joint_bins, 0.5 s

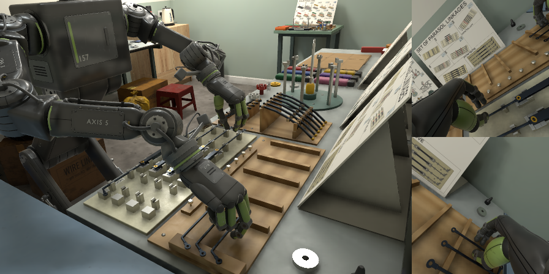R joints 68 30 -72 58 48 -49 35, 700 -234 22, 9 0 -100, 100 1 9, 14, tips 15 32 124, 23 61 125, 6 62 125, -10 40 66, -21 39 60. L joints 57 29 -66 108 25 -90 68, 524 88 67, 8 1 -100, -100 -5 -8, 14, tips 15 -32 124, 24 -62 126, 6 -61 125, -10 -40 66, -21 -39 59. Torso joints 367. Base. Camera 934 -618 420, -52 74 -43, 83 56 -6

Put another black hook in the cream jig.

128 128 128 128 128 128 128 11 128 132 128 128 125 128 128 123 128 128 128 128 128 128 128 128 128 128 128 128 128 128 37 128 128 128 128 128 128 128 128 128 128 128 128 128 128 128 128 128 128 128
